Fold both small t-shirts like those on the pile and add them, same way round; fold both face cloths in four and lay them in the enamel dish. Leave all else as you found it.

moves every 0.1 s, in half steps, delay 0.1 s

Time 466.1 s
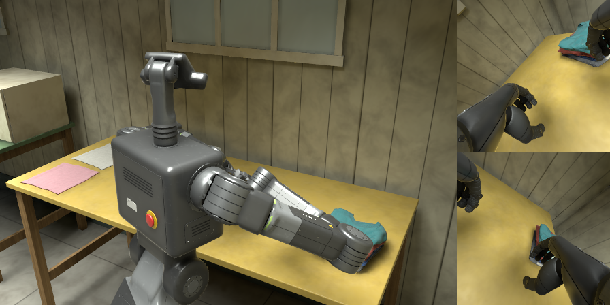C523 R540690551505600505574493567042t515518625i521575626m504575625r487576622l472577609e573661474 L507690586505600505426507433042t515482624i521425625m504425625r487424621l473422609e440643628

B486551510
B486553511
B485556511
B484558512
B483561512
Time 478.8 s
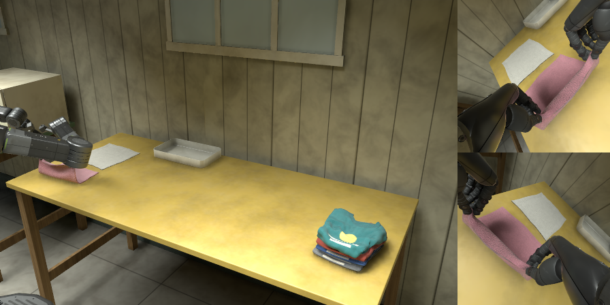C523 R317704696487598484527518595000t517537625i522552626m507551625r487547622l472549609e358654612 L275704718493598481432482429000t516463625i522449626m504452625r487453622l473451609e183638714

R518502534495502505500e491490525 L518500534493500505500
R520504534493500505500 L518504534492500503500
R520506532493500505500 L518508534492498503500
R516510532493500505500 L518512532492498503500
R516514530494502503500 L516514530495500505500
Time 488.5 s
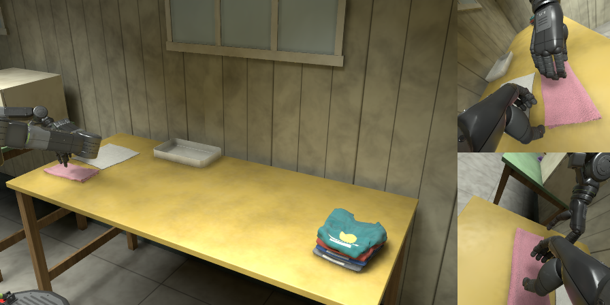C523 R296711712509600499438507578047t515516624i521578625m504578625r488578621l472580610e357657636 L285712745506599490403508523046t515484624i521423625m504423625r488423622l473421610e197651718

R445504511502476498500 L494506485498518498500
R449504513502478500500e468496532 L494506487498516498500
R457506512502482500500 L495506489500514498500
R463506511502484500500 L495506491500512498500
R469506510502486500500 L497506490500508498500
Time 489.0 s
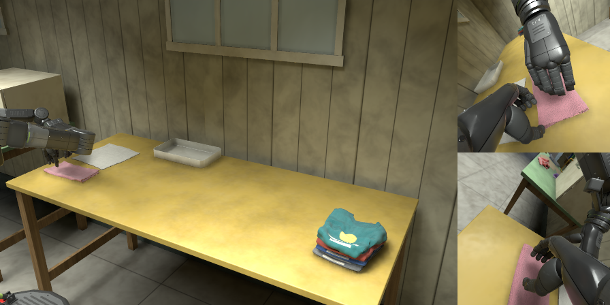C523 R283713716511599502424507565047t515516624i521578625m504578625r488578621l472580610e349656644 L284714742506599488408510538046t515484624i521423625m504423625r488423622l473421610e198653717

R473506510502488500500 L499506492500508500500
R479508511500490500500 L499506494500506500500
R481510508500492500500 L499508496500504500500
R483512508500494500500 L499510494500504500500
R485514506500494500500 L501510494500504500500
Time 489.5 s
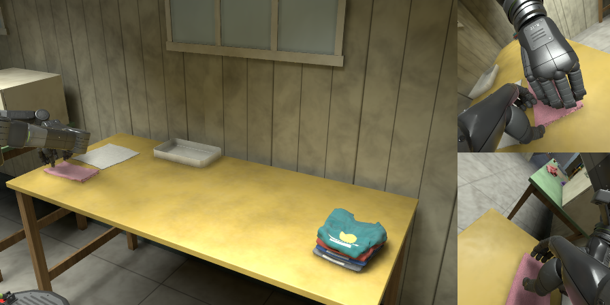C523 R277715719511599503418507557047t515516624i521578625m504578625r488578621l472580610e343658648 L283716741506599488410511543046t515484624i521423625m504423625r488423622l473421610e200654717

R489514505500494500500 L501510496
R488514504 L499510496500502500500
R488514504502496500500 L499510496
R492514503502496500500 L501510496500502500500
R492510503 L501508496
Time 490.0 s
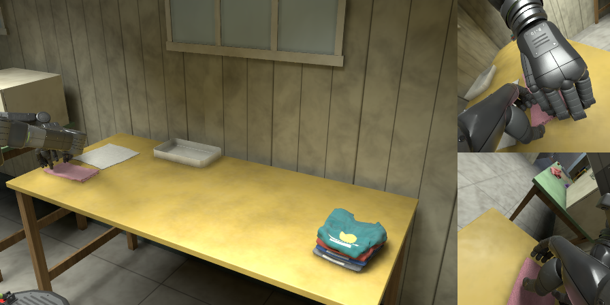C523 R273719721511599504416507554047t515516624i521578625m504578625r488578621l472580610e339660649 L283720741506599487411511545046t515484624i521423625m504423625r488423622l473421610e201656716

R494510501500498500500 L501506496
L502504498
R500500498
hold
hold
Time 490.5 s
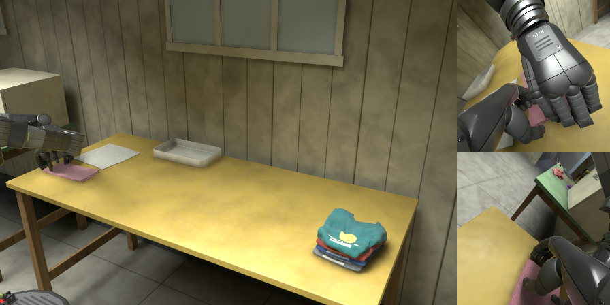C523 R272721722511599504415507553047t515516624i521578625m504578625r488578621l472580610e337660650 L283721741506599487411511545046t515484624i521423625m504423625r488423622l473421610e202657716

hold
hold
R504498498 L501496496
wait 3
R499500496 L500502498
R499506496 L500506498
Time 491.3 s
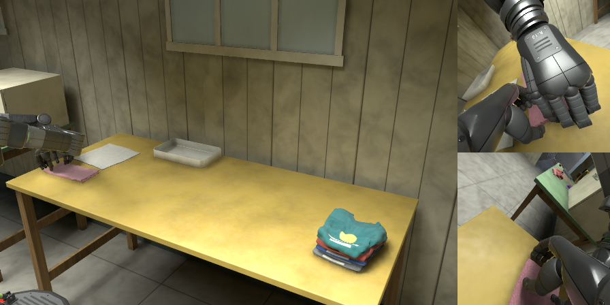C523 R273722722511599504415507553047t515516624i521578625m504578625r488578621l472580610e338660650 L284722741506599487411511545046t515484624i521423625m504423625r488423622l473421610e202657716

R500508498 L502508498
R502508498 L502508498
hold
Rt500504500i500498500m500497500r500497500l500499500 Lt500496500i500503500m500502500r500503500l500501500
R501498496t500506500i500496500m500495500r500495500l500497500 L503498496t500494500i500505500m500505500r500506500l500503500
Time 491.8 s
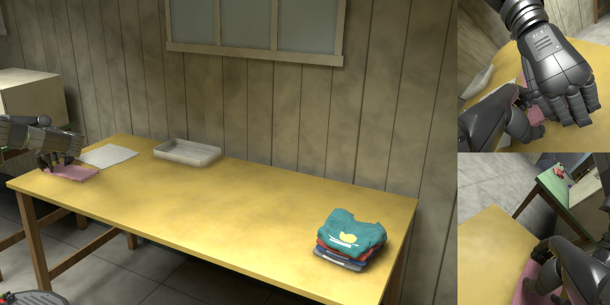C523 R273723721511599504415508553046t515517624i521577625m504577625r488578621l472580610e337661649 L284723741506599487411511545045t515483624i521423625m504423625r488423622l473421610e202658716

R503498496i500496500m500495500 Li500505500
R505498495t500505500i500496500m500495500r500495500l500497500 L505498495t500496500i500505500m500505500r500506500l500503500
R505498495t500504500i500496500m500495500r500495500l500497500 L505498495t500496500i500505500m500504500r500506500l500503500
R505498495t500504500i500496500m500495500r500495500l500497500 L505498495i500505500m500504500r500506500l500503500
R505498495t500504500i500496500m500495500r500495500l500497500 L505498495t500496500i500505500m500504500r500506500l500503500
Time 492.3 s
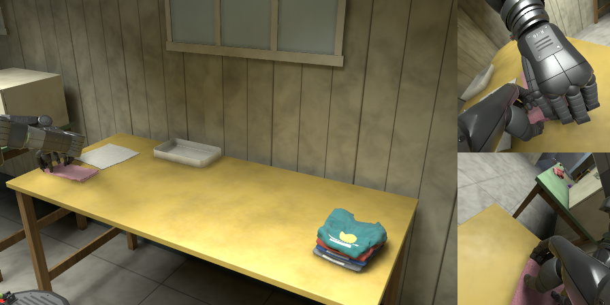C523 R274723721511599504415508553031t515523625i521571625m504569625r488569621l472575610e338661649 L285723740506599487411511545031t515476624i521431626m504430625r488433622l472426610e203658715

R505498495t500504500i500496500m500495500r500495500l500496500 L505498495t500496500i500505500m500504500r500506500l500504500
R505498495t500505500i500496500m500495500r500495500 L505498495t500496500i500506500m500504500r500506500l500504500
R505498493t500505500i500496500m500495500r500495500l500496500 L505500495t500496500i500506500m500504500r500506500l500505500
R505498493t500505500i500496500m500495500r500495500l500495500 L505500495t499496500i500506500m500504501r500506500l500505500
R505498495t500505500i500495500m500495500r500495500l500495500 L503498496t499496500i500507499m500504500r500506500l500506500
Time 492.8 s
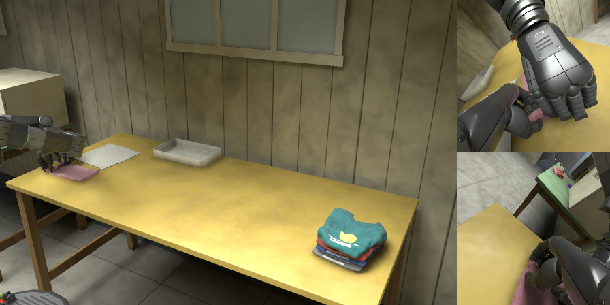C523 R275723720511599504415507553019t515529625i521565625m504562626r488562622l472569610e340661648 L286723739506599487411511545019t515471624i521438626m504436625r488443622l472432610e204658715

R505498495t500506500i500495500m500494500r500495500l500494500 L503498496t500496500i500507499m500504500r500506499l500506499
R505498495t500506500i500495500m500494500r500495500l500494500 L503500496t500495500i500507499m500505500r500506499l500506499
R505500495t500507499i500495500m500494499r500495500l500494500 L505500495t500495500r500506500l500506500
R507500495t501507499i500494500m500493499r500495500l500493500 L505498495t500494500i500506500m500504501r500505500
R505500493t500507499i500494500m500493499r500495500l501493499 L505498495t500493499i499506499m500505500l500505500
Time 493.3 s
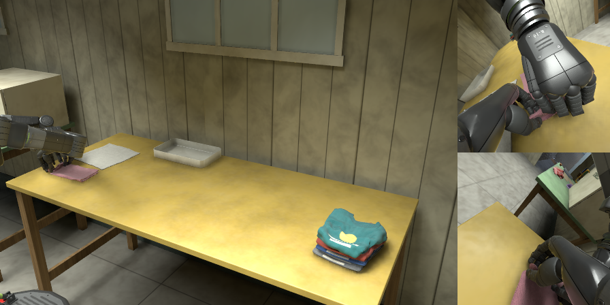C523 R276723719511599504415507553005t515536625i521558626m503554626r488554622l472560610e341661647 L287723739506599487411511545009t515467625i522444626m504442625r488451622l472442609e205658715

R505498493i500494500r500495500l501493499 L505500495t500496499i499507499m500505500l501506500
R505498493t500506499i500493499m501493499r500494500l500494500 L505500493i500508498m500506500l501506500
Rt501502499i500492498 Li500503499m500506500l500505500
Rt501505499i500494499m501497499l500496500 Lm500506499l500504500
Rt502521493i499489496m501493496 Li499503499m500502499
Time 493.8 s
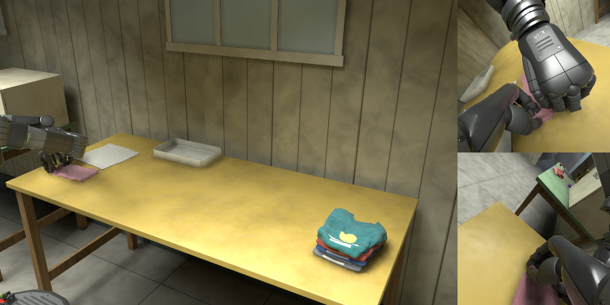C523 R277723719511599504415507553002t515535625i522553626m504550627r488548622l472551609e342661647 L288723738506599487411511545007t516469626i522446626m504448626r488453622l472450609e205658715

Rt504537483i498482491m501490493 L500502498t501478493i499512496m500505497
Rt507546473i497475487m501486491 Lt503464484i498521491m500509494
Rt507545474 Lt505454475i497527487m501513493
hold
Ri498480489
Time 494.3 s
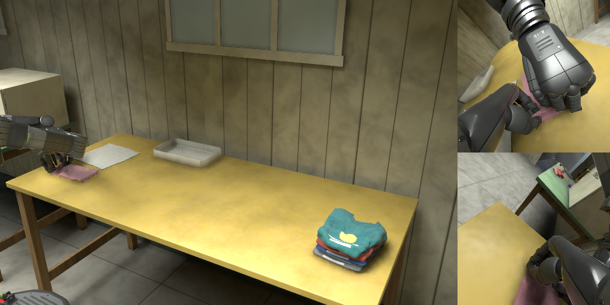C523 R277723719511599504415508553000t514545623i521547624m503552627r488548622l472549609e342661647 L288723738506599487411511545002t516465625i521448626m507448625r488453622l472451609e205658715

Rt507537477 Li497527486
Lm497513493
Rt507537477
R500498498t506532481i498483491m502487493r499502500l499502501
R496498501t503510494i500501498m501503497r499511501l497511502
R494498503t501481501i501523502m500518499r499527501l498523501 L501498496e502494502
R492498503t500471502i500526501m498522499r499527500l500524500 Le502494504
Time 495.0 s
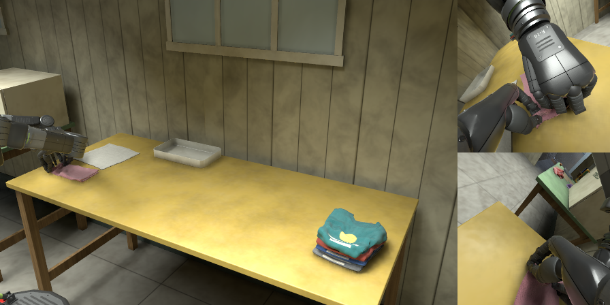C523 R276723719511599504415508553000t515545621i522555625m505560626r486559623l470560611e341661647 L288723738506599487411511545002t517465625i522448626m509448625r488453622l472451609e205657716

R492496501t500464503i500521500m499518499r501518499l502517499 L501496496
R494496501t500481501i498519498m500515498r501508498l501509499 L501494496
R494494501t500494500i498515498m500510498r501503499l502506499 L502492498
R494494501t500501500 L502492498
R494494501i498506499 L502492498
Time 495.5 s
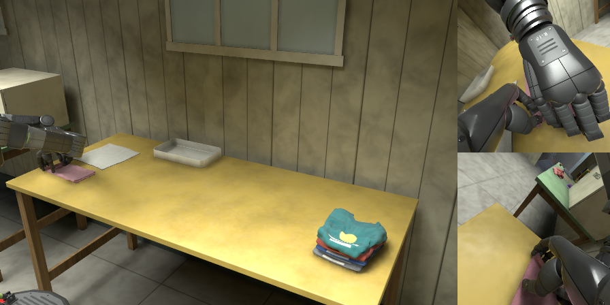C523 R275723720511599504415508553055t515514625i521584624m503585624r487579621l472580610e339661648 L288722738506599487411511545002t517465625i522448626m509448625r488453622l472451609e205657716

R494494501t500505499i499503500m501503500 L504490498
R494492501t500512499i500495501m501498501 L504488498
R494490499t501520497i500489501m502495501 L503488496
R494488499t502526493i500484499m502492500 L503488496
R494488499t500489501i500499501m501495501e497488508 L502486498
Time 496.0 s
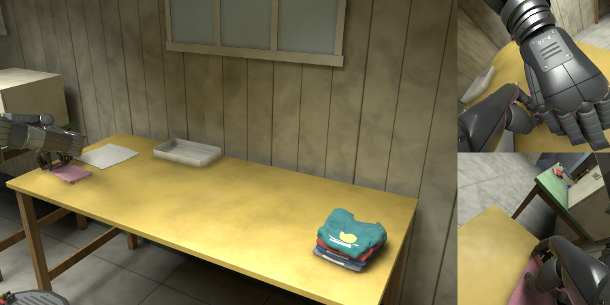C523 R273721721511599504415508553028t516534621i521574624m504580625r487579622l473581609e338661649 L289720738506599487411511545002t517465625i522448626m509448625r488453622l472451609e204656716

R494486501t499481503 L502484498
R496486501i501508502m500499501 L502484498
R498488498i501506500m501499500 L503486496
hold
Ri500500499m501501500
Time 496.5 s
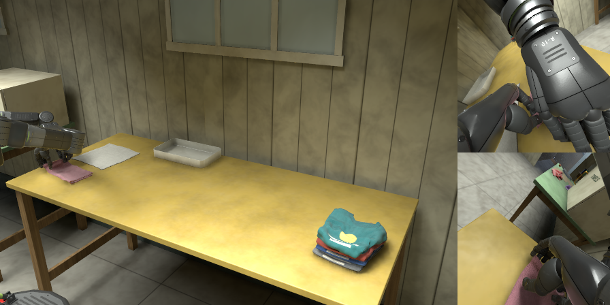C523 R272719721511599504415507553048t515516624i522580625m504576625r487579622l473581609e338658650 L289717737506599487411511545002t517465625i522448626m509448625r488453622l472451609e204655717

Ri499498500
Rm500502500
hold
R502500500502502500500i500499500m500503500
R506502499504502498500m500501500 L502498498498502500500
R508502501506504497500 L502500498496504502500
R510502503506504497500 L502500498494504503500
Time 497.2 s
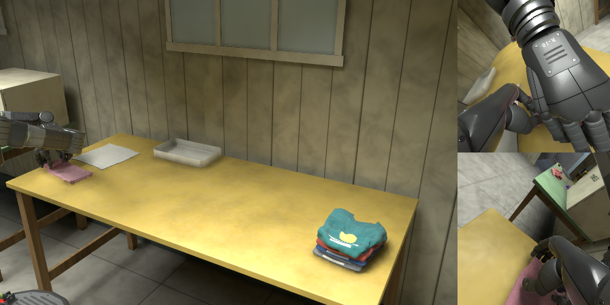C523 R273719722512599505416508554048t515516624i521578625m504579625r487579622l473581609e339659650 L289717738506599486412511546002t517465625i522448626m509448625r488453622l472451609e205655717

R510504503506506497500 L500498500494504503500
R508504501505506495500 L500498498494504503500
R506504499506504497500 L500498498496502502500
R506502499506504497500t500503500i500497500m500497500r500497500l500498500 L500500498496502502500
R506500499t500505500i500495500m500495500r500495500l500496500 L502498498
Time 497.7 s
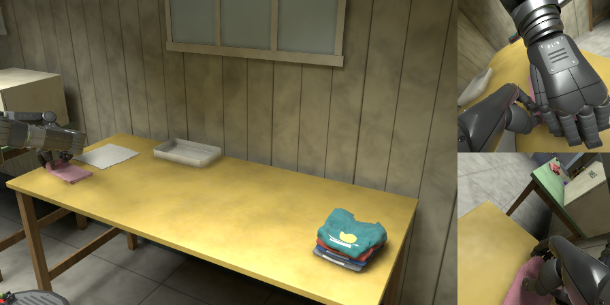C523 R275721723515598509419507558048t515516624i521578625m504579625r487579622l473581609e340659649 L289718738503598482413512548002t517465625i522448626m509448625r488453622l472451609e209655717

R502498500t500505500i500495500m500495500r500495500
Rt500505500i500495500m500495500r500495500l500496500
Rt500504500i500495500m500495500r500495500l500496500
R500498498502500502500t500504500i500495500m500495500r500495500l500496500
Rt500504500i500495500m500495500r500495500l500496500
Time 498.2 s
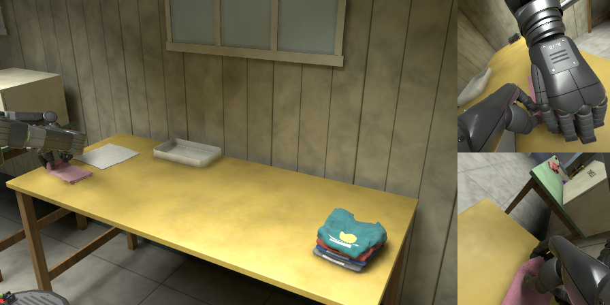C523 R275721723516598510419507559033t515523624i521570625m504571625r487570622l473574609e340660649 L289718738503598481413512548002t517465625i522448626m509448625r488453622l472451609e209655717

R500498498t500504500i500495500m500495500r500495500l500496500
Rt500505500i500495500m500495500r500495500l500495500
R500498500t500505500i500495500m500495500r500495500l500495500
R500498500500500502500t500505500i500494500m500495500r500495500l500495500
Rt500505500i500494500m500495500r500495500l500495500
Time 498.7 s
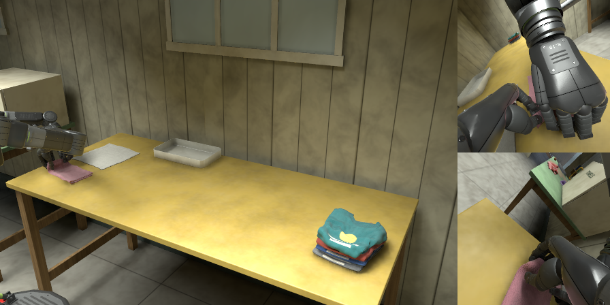C523 R275721724515598511419506559019t515529625i521562626m504563625r487563622l472567609e340660649 L289718738503598481413512548002t517465625i522448626m509448625r488453622l472451609e209655717

R500498498t500505500i500494500m500495500r500495500l500494500
R500498498502500500500t500505500i500494500m500495500r500495500l500494500
R500498498502500502500t500506500i500494500m500495500r500495500l500494500
R500498498t500506500i500493500m500495500r500495500l500494500
Rt500508499i500492498m500494499r500495500l500494500
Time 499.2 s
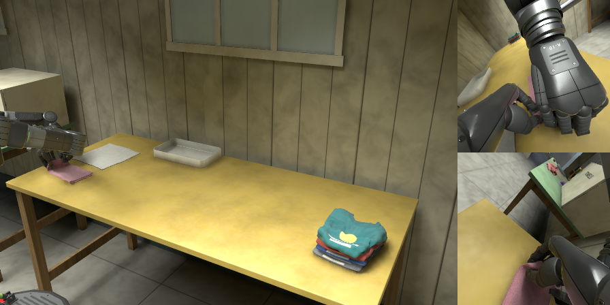C523 R275721724514598512419504559007t515534625i521555627m504556626r487555622l472558610e340660648 L289718738503598481413512548002t517465625i522448626m509448625r488453622l472451609e209655717

R500496498t500506499i500492498m500494500r500495500l500494500
Rt500505498i500495498m500494499r500494500l500494500
Rm500494499
R500498498t501524493i498488496m500495497
Rt504540483i498481492m501492495
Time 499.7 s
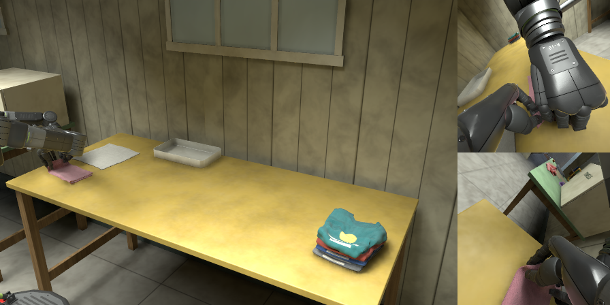C523 R275721724513598512419504559005t515531626i521550626m504550626r487548622l472550610e340660648 L289718738503598481413512548002t517465625i522448626m509448625r488453622l472451609e209655717

Rt506551473i497475487m501489492
Rt506548473
hold
Ri497473486
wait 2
R501486496502500502500 L502488498502500504500
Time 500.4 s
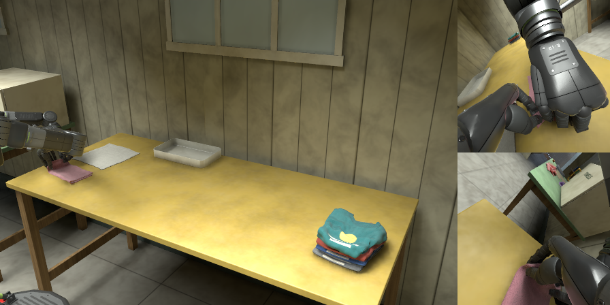C523 R275721724513598512419504559001t516536625i521552626m505552626r487547622l472549610e340660648 L289718738503598481413512548002t517465625i522448626m509448625r488453622l472451609e209655717

R503474496504500503500 L503476496503500506500
R507466493505500505500 L507470493503500506500
R509468491503502506500 L509472491503502506500
R511468489503502506500 L511472491505502505500
R512470486503502506500 L513474488505502505500
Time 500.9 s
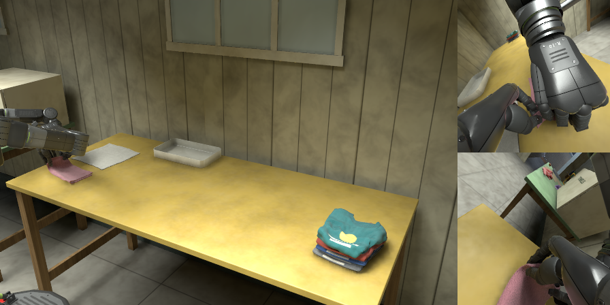C523 R276715723510599514420500560001t516536625i521552626m505552626r487547622l472549610e345659646 L290712737498599483413507549002t517465625i522448626m509448625r488453622l472451609e209651718

R516472484504500503500 L514476486503500506500
R518472484504500503500 L518476484503500506500
R520474481503500506500 L522478483503500506500
R522476479503502506500 L524478481503502506500e517480504
R523478477502502504500 L523482479503502506500
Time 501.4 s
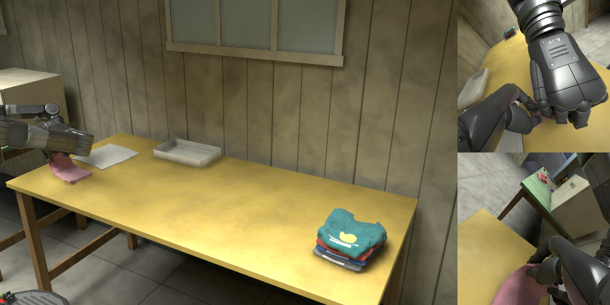C523 R280708720506598517420494560001t516536625i521552626m505552626r487547622l472549610e352658641 L294707734493599486413501549002t517465625i522448626m509448625r488453622l472451609e212648719

R525478477502502504500 L523482479505502505500
R525480477505500505500 L525486479505500505500
R527484474505500505500e532492470 L527488478503500506500
R529488472502500504500 L527490478503500506500
R529490474502502504500 L529492476503502506500
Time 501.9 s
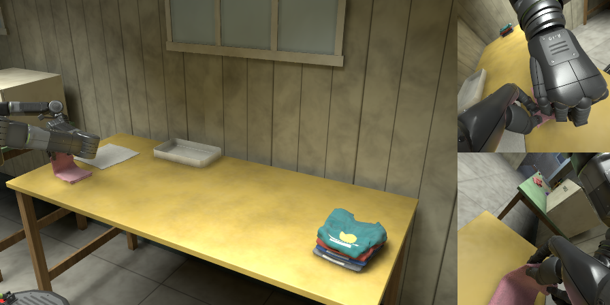C523 R287704714502598520421489561001t516536625i521552626m505552626r487547622l472549610e360656634 L301704729488599488414496550002t517465625i522448626m509448625r488453622l472451609e218645719

R529492474502502504500 L529496476505502505500
R529494472505502505500 L529498476
R529498472 L529498476504500503500
R529500472502500504500 L527502476505500505500
R527502474503500506500 L527504478503500506500
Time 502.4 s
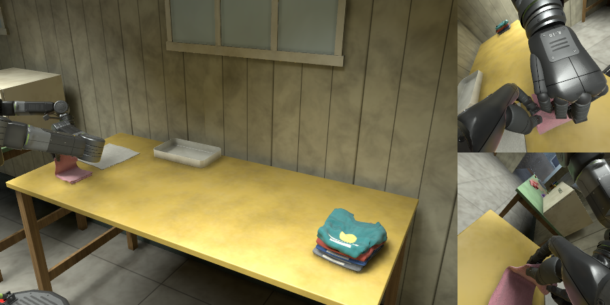C523 R294703708499597523422485561001t516536625i521552626m505552626r487547622l472549610e366657624 L308703723484598492414490551002t517465625i522448626m509448625r488453622l472451609e225644718

R527506474505502505500 L526508481503502506500
R525508477504502503500 L526510481505502505500
R525510477504502503500 L524510481505500505500
R521512477503500506500 L522512481502500504500e535496491
R519516477503500506500 L520516483502500504500
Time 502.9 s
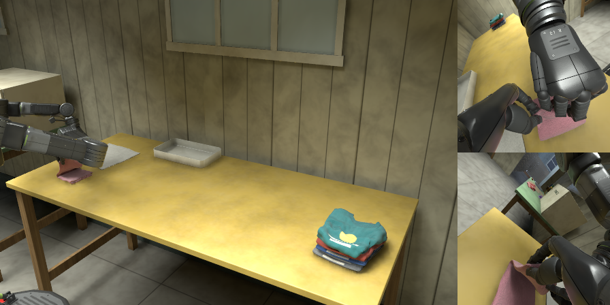C523 R301705702495596527424479561001t515536625i521553626m505552626r487548622l472549610e371658614 L315706718479598494415485551002t517465625i522448626m509449625r488453622l472451609e233644716

R518518482502502504500 L518518486505502505500
R516522482504502503500 L516520486505502505500
R514522484504502503500 L515520488505500505500
R512524484502502504500 L513522490504500503500
R510526487502502504500 L509522493502502504500
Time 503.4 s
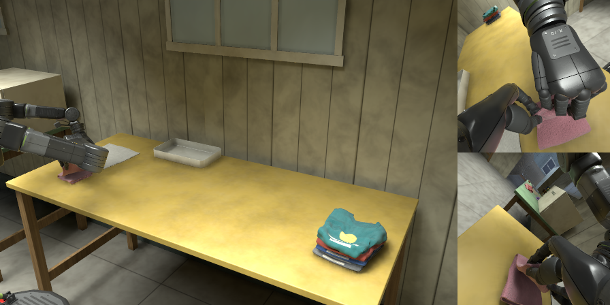C523 R306710699491595530425474561001t515537625i521553626m505553626r487548622l472550610e373660607 L319711714474597497417479551002t517465625i522449626m509449625r488453622l472451609e240645712

R507528491504502503500 L505524495503502506500
R503528494504500503500 L504524498505500505500
R501526494502500504500 L502524498505500505500
R499518496 L498514500
R498508496
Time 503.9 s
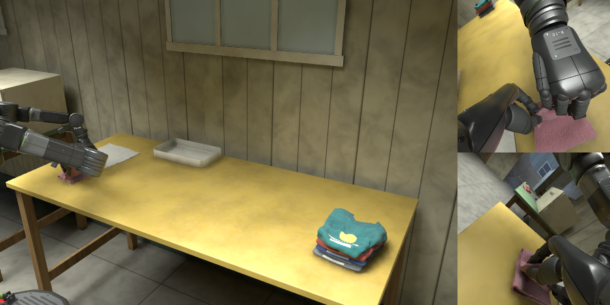C523 R308717697488594532427469561001t515537625i521553626m505553626r487548622l472550610e372662604 L321717713470595500418474551001t517465625i522449626m509449625r488453622l472451609e245647709

hold
hold
R494496499 L496496502
R494492501 L495492505
R492490501 L493490505
R490492501500500500500 L491492507
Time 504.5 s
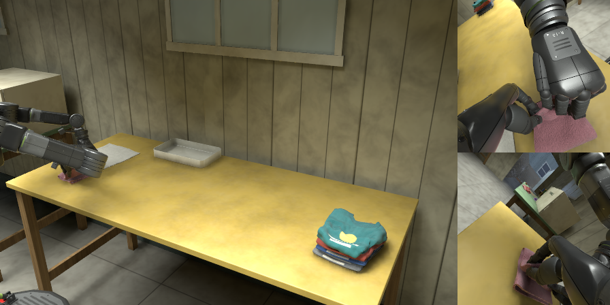C523 R308717697488594533427469561001t515537625i521553626m505553626r487548622l472550610e372662605 L321717713470595500418474551001t517465625i522449626m509449625r488453622l472451609e244647710

R488494504 L489494507
R488498504 L489494507
R490500501 L489498507
R490504501 L491502505
R490506501 L493504505
